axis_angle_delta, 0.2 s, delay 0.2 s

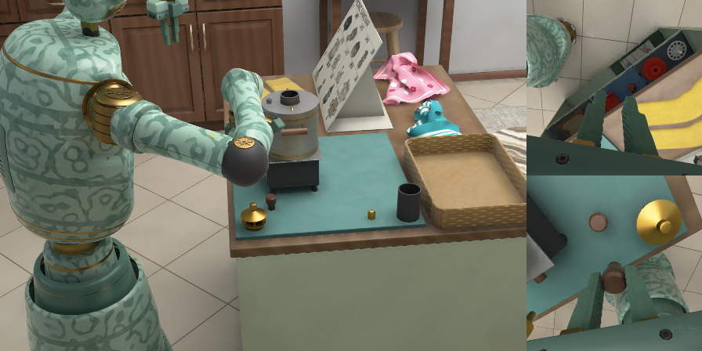R 390 -233 123, 1 1 -100, -64 -77 -1, 24. L 402 330 257, -1 0 -100, 95 32 -1, 19. Base. Camera -177 -1683 1024, 33 79 -51, 91 -41 -4

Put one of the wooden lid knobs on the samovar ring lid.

right position: 3.4 0.5 10.3; rotation: 0.00 -0.01 1.00 39.4; gripper: 0.0
left position: 0.0 0.0 0.0
